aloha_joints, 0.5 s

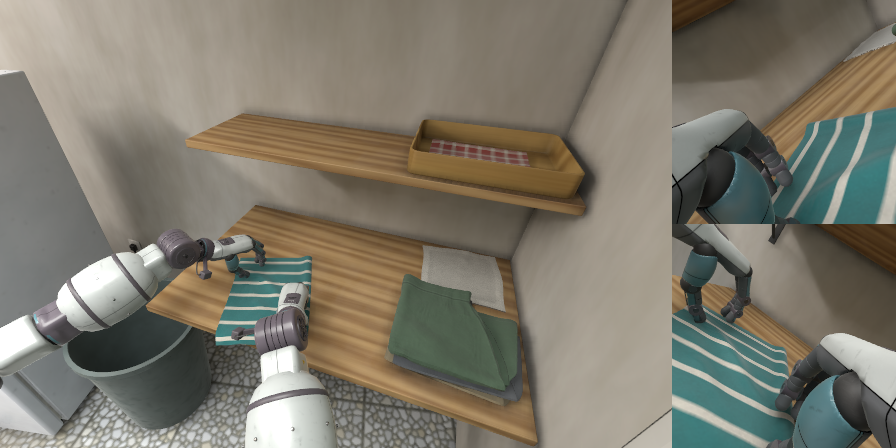R joints 35 24 -27 105 9 -52 23, 749 -120 811, 33 8 -94, 92 21 34, 35, tips 21 30 154, 30 85 155, 6 85 154. L joints 50 19 -30 82 30 -44 1, 872 88 811, 31 -14 -94, -86 39 -34, 36, tips 20 -30 153, 30 -86 155, 6 -86 154. Torso joints 501. Base. Camera 246 -394 1504, 78 26 -57, 33 -94 2
[0.881, 0.340, -0.520, 1.436, 0.516, -0.764, 0.017, 0.30, 0.020, -0.030, 0.153, 0.030, -0.086, 0.155, 0.006, -0.086, 0.154, 0.613, 0.424, -0.468, 1.828, 0.164, -0.909, 0.405, 0.29, 0.021, 0.030, 0.154, 0.030, 0.085, 0.155, 0.006, 0.085, 0.154, 0.501, 0.000, 0.000, 0.000]

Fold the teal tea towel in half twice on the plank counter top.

[0.914, 0.338, -0.555, 1.395, 0.588, -0.738, -0.052, 0.30, 0.021, -0.029, 0.154, 0.030, -0.086, 0.155, 0.006, -0.086, 0.154, 0.525, 0.380, -0.468, 1.931, 0.022, -0.979, 0.483, 0.35, 0.022, 0.023, 0.154, 0.030, 0.085, 0.155, 0.006, 0.085, 0.154, 0.500, 0.000, 0.000, 0.000]
